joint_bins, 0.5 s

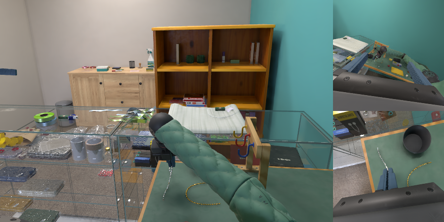R joints 60 72 -52 124 67 -89 -137, 694 -425 78, 40 -7 -91, 4 -99 9, 3. L joints 56 23 -5 134 -84 76 17, 526 87 454, 14 -99 -7, -98 -15 13, 110. Torso joints 572. Camera -155 -591 591, 92 20 -33, 20 -98 -3

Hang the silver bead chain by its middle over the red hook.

166 111 127 120 131 66 121 0 128 128 128 128 128 128 128 255 128
